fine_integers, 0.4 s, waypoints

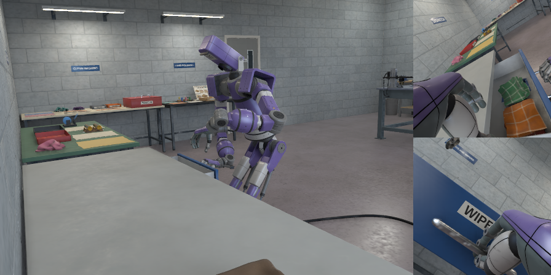R 328 -54 659, 78 0 -63, 63 0 78, 0, tips 16 42 122, 23 50 123, 4 48 122, -13 53 120. L 467 239 891, 8 -22 -97, -34 91 -24, 46, tips 15 -16 124, 21 -77 125, 4 -77 125, -12 -78 122. Base. Camera 1254 1748 1257, -47 -86 -18, -87 48 -5
32815,-5353,65924,16847,16882,8051,0,1603,4153,12198,2305,5008,12283,401,4781,12235,-1266,5289,12023,46722,23887,89117,-5422,30325,-3638,4594,1469,-1622,12399,2097,-7714,12523,385,-7720,12484,-1237,-7799,12163,0,0,0

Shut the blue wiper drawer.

34047,-5357,66327,16853,16830,8078,0,1976,6926,10788,2002,3904,11746,451,4360,11984,-1243,5135,11958,46729,23884,89119,-5421,30323,-3640,4606,1484,-1679,12400,2094,-7729,12524,387,-7727,12481,-1235,-7816,12165,-13,-3,-1
